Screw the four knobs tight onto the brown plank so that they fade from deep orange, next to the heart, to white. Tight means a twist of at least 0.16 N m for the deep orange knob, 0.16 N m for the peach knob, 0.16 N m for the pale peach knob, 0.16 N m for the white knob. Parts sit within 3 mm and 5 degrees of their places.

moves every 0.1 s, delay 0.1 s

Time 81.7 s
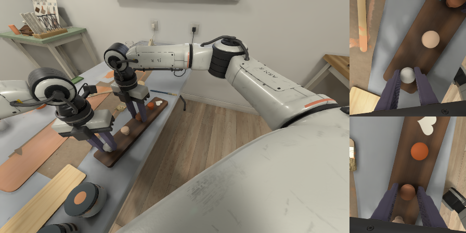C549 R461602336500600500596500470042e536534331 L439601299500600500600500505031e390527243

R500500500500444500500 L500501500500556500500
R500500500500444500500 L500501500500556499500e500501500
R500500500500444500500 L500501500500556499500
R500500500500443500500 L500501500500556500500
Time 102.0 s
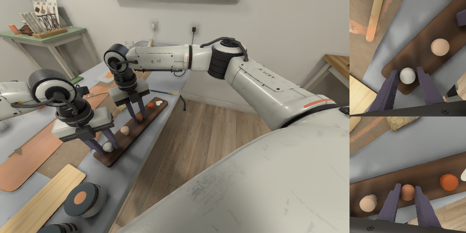C549 R460602336500600500587500549030e535534331 L439602300500600500587500550042e390527243

R500500500500556500500 L500500500500444500500
R500500500500543500500 L500499500500444500500
R500500500500521500500 L500500500499444500500
L500500500499456500500
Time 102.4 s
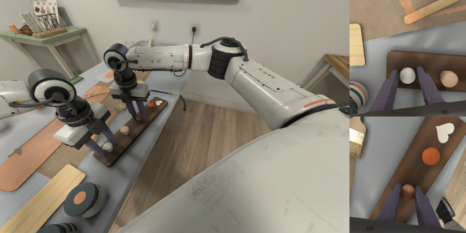C549 R460602336500600500598500482030e535534331 L439602300500600500520500598042e390525243

L500500500500479500500
hold
L500500500500500500500
hold
L500500500500500500460
L500500500500500500460
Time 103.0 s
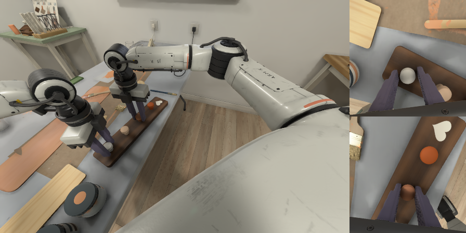C549 R460602336500600500598500480030e535534331 L439602300500600500491500600042e391525243

L500500500500500500460
L500500500500500500464
hold
hold
R500500500500507500500 L500500500500513500500
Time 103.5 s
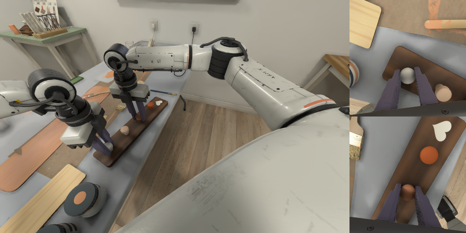C549 R460602336500600500598500480030e535534331 L439602300500600500491500600030e391525243

R500500500500519500500 L500500500500535500500
R500500500500528500500e501496500 L500500500500550500500e500501500
R500500500500531500500 L500500500500555500500
R500500500500531500500 L500500500500556500500
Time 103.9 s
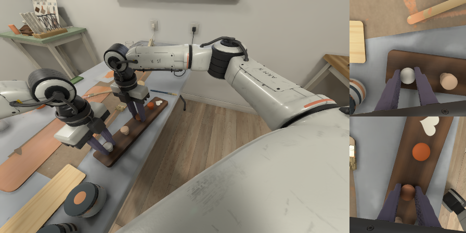C549 R460602336500600500590500457030e535533331 L439602300500600500535500594030e391525243

R500500500500531500500 L500500500500556500500
R500500500500525500500 L500500500500556500500
R499500500501513500500 L501500500500556499500
L501500500500556499500
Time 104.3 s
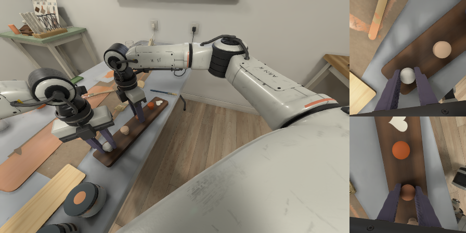C549 R460602336500600500565500424031e535533331 L439602300500600500593500536030e390527243

L501500499500556499500e499500499
R499500500500501501500 L501500500500556499500
L501500500500556499500
L501500500500556499500
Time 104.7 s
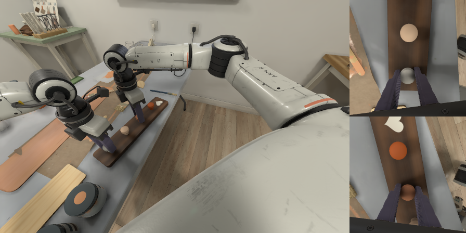C549 R460602336500600500563500422030e535533331 L439602300500600500589500455030e390528243

L501500500500556499500
L501500500500556499500
L501500500500556499500
L501500500500556499500
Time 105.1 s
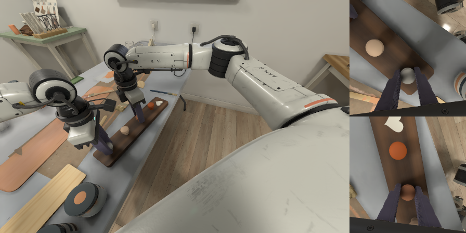C549 R460602336500600500563500422030e535533331 L439602300500600500525500403030e390530243

L501500500500556499500e500500500
L501501500500556500500
L501501500500556500500
L501501500500551499500
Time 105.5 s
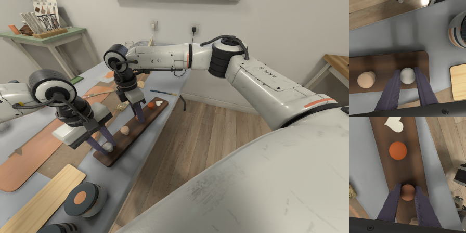C549 R460603336500600500563500422030e535533331 L439602300500600500444500417030e390530243

L501500500500541500500
L501500500500533500500
L501500500500531499500
L501500500500531500500
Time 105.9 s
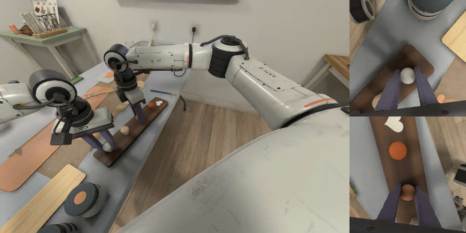C549 R460602336500600500563500422030e535533331 L439602300500600500406500467030e390532243

L501500500500531500500
L501500500500525500500
L501500500500513500500
R499500500 L501500500500505499500
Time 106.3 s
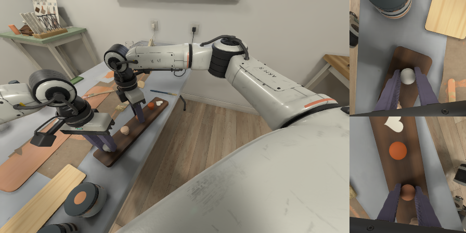C549 R460602336500600500562500422030e535533331 L439602300500600500400500508031e390532243

hold
hold
R499500500500508501500
R499500500500514501500 L502500500500502500500
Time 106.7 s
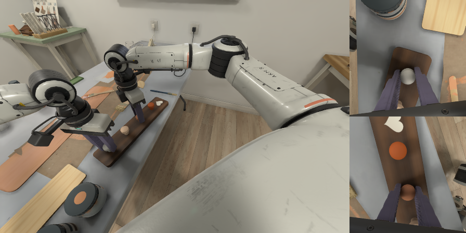C549 R460602336500600500562500422030e535533331 L439602300500600500401500511031e390532243

R500500501500511500500 L502500500500509500500
R500500501 L501500500500515499500
L501500500500511499500
hold
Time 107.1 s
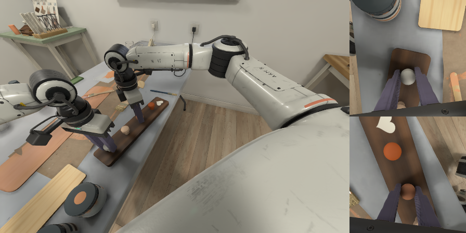C549 R460602336500600500552500414030e535533331 L439602300500600500402500522031e390532243

hold
R499500500500501500512 L501500500500501500512
hold
hold
hold
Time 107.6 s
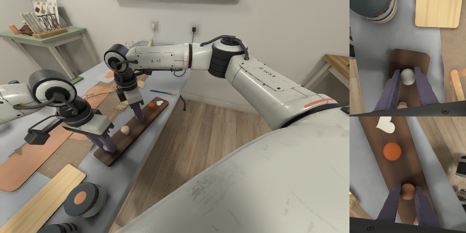C549 R460603336500600500551500414031e535533331 L439602300500600500403500525031e390532243

hold
hold
R501499500500498500500
R501493500500491500500
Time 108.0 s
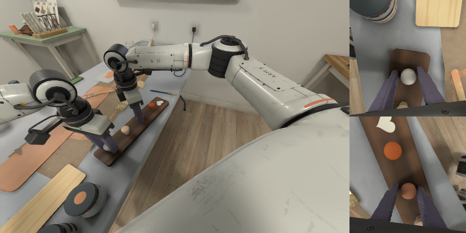C549 R460602336500600500551500414042e535533331 L439602300500600500403500526043e390532243

R500485500500481500500
R500476500500469500500
R501472501500459500500
R502480503500451500500
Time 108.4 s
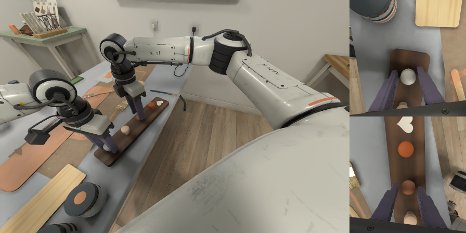C549 R460595336500600500578500438042e535530331 L439602300500600500403500525043e390532243

R504492507500447500500
R505498509500445500500
R505500508500444500500 L500499500500499500500
R505500508500444500500 L500494500500491500500e500492499
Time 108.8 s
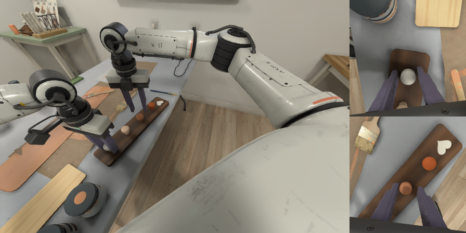C549 R462591339500600500599500513042e537529331 L439602300500600500403500525043e390532243

R505499508501445500500 L500486500500481500500e501488500
R505499508501445500500 L500477500500469500500
R505499508500445500500 L501473500500459500500
R506500509500445499500 L502481503499452500500
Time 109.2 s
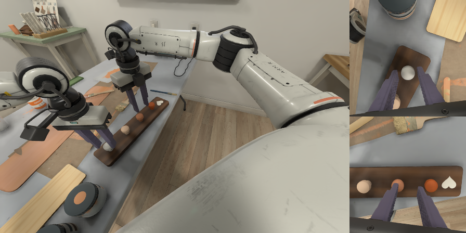C549 R464590343500600500557500582042e539529331 L439595300500600500401500490043e390528243

R505499509500444500500 L503491506499448500500
R505499508500444500500 L504497507500446500500
R505499508500445500500 L505499508500445500500
R505500508500445500500 L504499508500445500500e506492505
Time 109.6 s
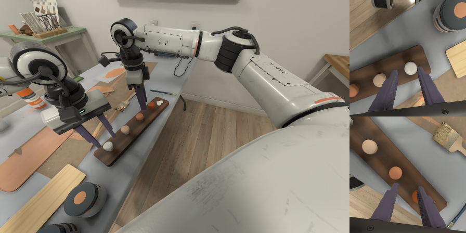C549 R467590346500600500477500597042e540530332 L440591302500600500437500422043e392525244

R505500508500445500500 L504499508500445500500
R506499508501444500500 L505499508500446500500
R505499508501444500500 L504500508500446500500
R505499508500445499500 L504499508500445500500
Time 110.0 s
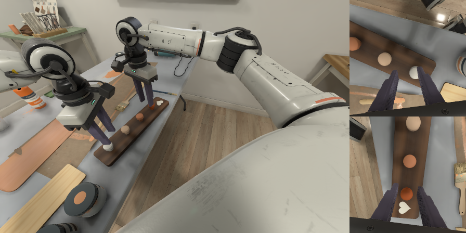C549 R469590350499600500412499548042e542530332 L442590306500600499514499401043e395522247

R505499508500445499500 L504499507500445500500
R504499508500447500500 L505500507500446500500
R504500507500451500500 L505500508500446500500e507491504
R504500505500462500500 L504499508501445500500e507490504
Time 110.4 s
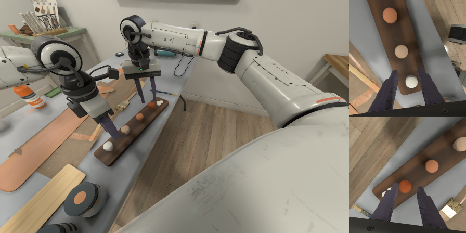C549 R471589353500600500405499470042e543531332 L444590309501600499583499444043e398520250

R503500504501474500500 L504499507500445500500
R501500503501486500500 L504499508500446500500
R500500501 L505499508500446500500
L505499508500445501500
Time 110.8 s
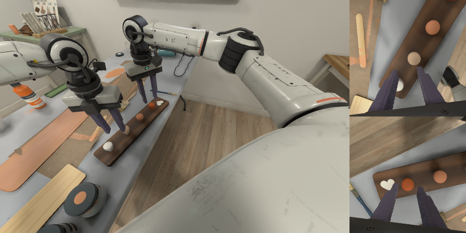C549 R472590355499600500420500440042e544531332 L446590312501600500597499522043e401517252

L504499507500445501500
L504499507500446500500
L505499508500446500500
L504500508500448500500
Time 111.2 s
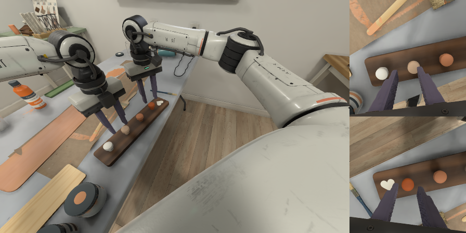C549 R472589355500600500420500440042e544531332 L448590316500600500550500587043e405515254

L504500506500452500500e509491503
L503499505500463500500
L502499504500475500500
L501500502500487500500
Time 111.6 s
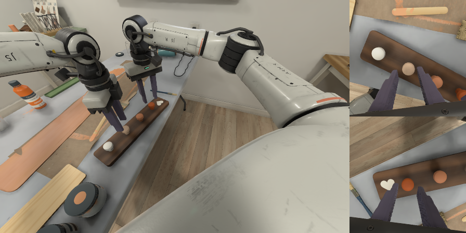C549 R472589355500600500420500440042e544531332 L450589318500600500488500599043e409511256

hold
hold
R500512500500499499500 L500512500500497500500
R501524499500498499500 L500523499500494500500
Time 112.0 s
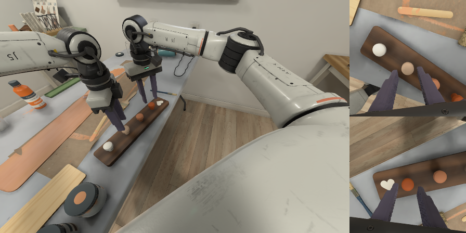C549 R472590355500600500420500440042e544531332 L450590319500600500480500598043e410511256

R500528499500498500500 L501528499500496500500
R500524500 L500524500
R500514500 L500514500
L500505500
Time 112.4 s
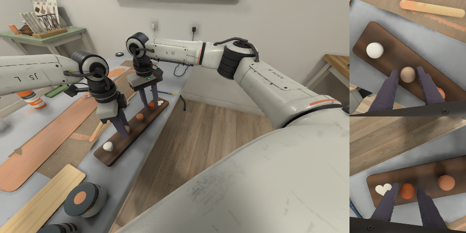C549 R472601354500600500421500438042e544535333 L450601318500600500475500597043e409516257

hold
hold
R500500501499500500460
R500500500500500500460
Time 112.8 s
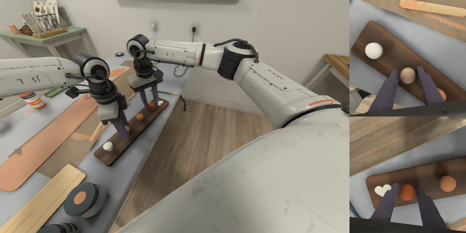C549 R472601354500600500421500438042e544536333 L450601318500600500476500597043e409516258

R500500500500500500460
R500500500
hold
hold
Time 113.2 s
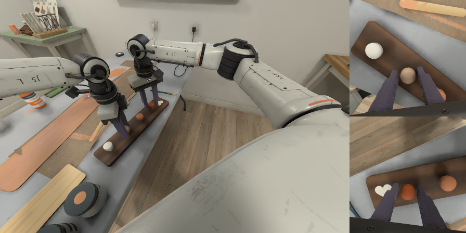C549 R472601355500600500421500438042e544536333 L450601318500600500476500597043e409516257

hold
R500500500500500500469
R500500500500504500500
R500500500500523500500
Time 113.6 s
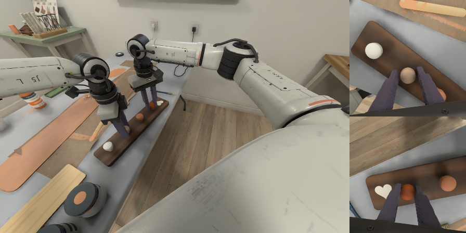C549 R472601355500600500421500439030e544536333 L450601318500600500476500597043e409516258

R500500500500544500500
R500500500500554500500
R500500500500556500500e501497501
R500500500500557500500
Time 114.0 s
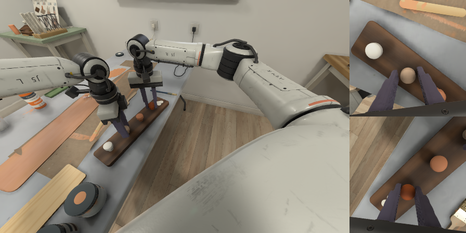C549 R472601355500600500400500499030e544536333 L450601318500600500476500597043e409516258

R500500500500557500500
R500500500500556500500
R500500500500556500500
R500500500500556500500
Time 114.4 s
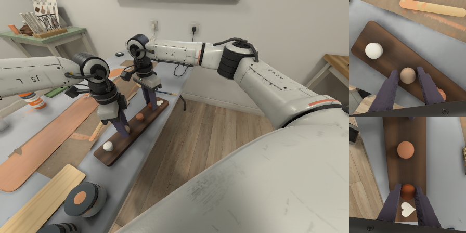C549 R472601355500600500434500575030e544536333 L450601318500600500476500597043e409516258

R500500500500556500500
R500500500501556500500
R500500500501557500500
R500500500500557500500
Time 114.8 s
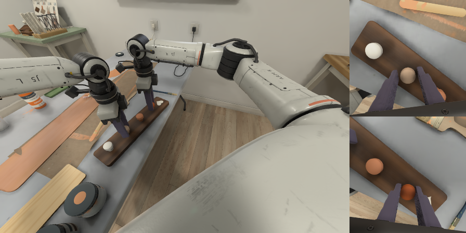C549 R472601355500600500512500599030e544536333 L450601318500600500476500597043e409516257

R500500501500556500500
R500500500501556500500
R500500500501556500500
R500500500500556500500
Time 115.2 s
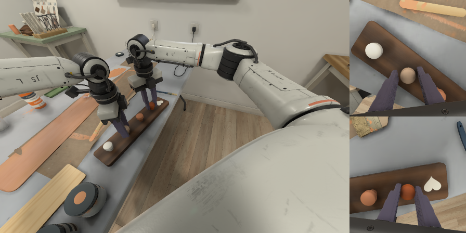C549 R472601355500600500583500556030e544536333 L450601318500600500476500597043e409516257

R500500500500556500500
R500500500500556500500e501497500
R500500500500557500500
R500500500500557500500
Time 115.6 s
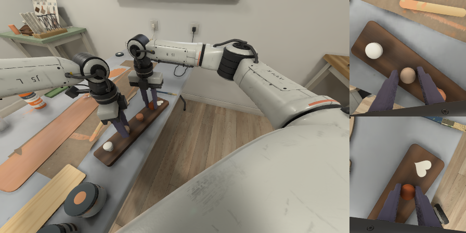C549 R472601355500600500597500475030e544536333 L450601318500600500476500597043e409516257

R500500500500556500500
R500500500500556500500
R500500500500552500500
R500500500500533500500
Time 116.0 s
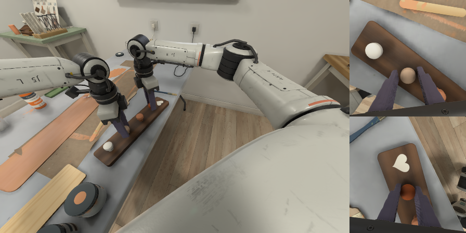C549 R472601355500600500546500411030e544537333 L450601318500600500476500597043e409516258

R500500500500512500500
hold
hold
R500500500500500500512 L500500500500499500460
L500500500500499500460
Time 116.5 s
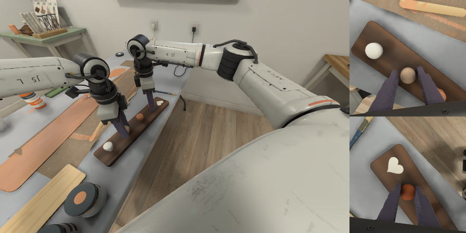C549 R472601355500600500528500404030e544537333 L450601318500600500475500597043e409516258

L500500500500500500460
L500500500500500500466
L500500500500504500500
L500500500500524500500
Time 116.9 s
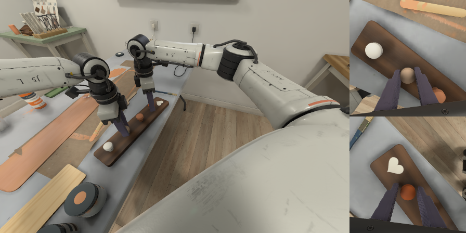C549 R472601355500600500528500404042e544537333 L450601318500600500475500597031e409516258

L500500500500545500500
L500500501500554500500
R500500500500496500500 L500500501500556500500
R500500500500476500500 L500500500500556500500
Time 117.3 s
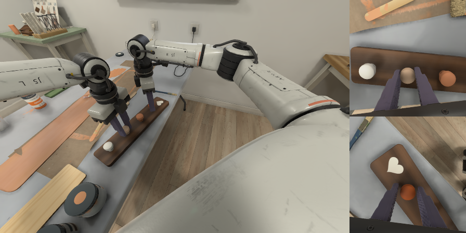C549 R472601355500600500529500404042e544537333 L450601319500600500540500592031e409519258

R500501500500455500500 L500500500500556500500
R500500500500446500500 L500500500500556500500
R500500500500444500500 L500500500500556500500
R500500500500444500500 L500500500500557500500
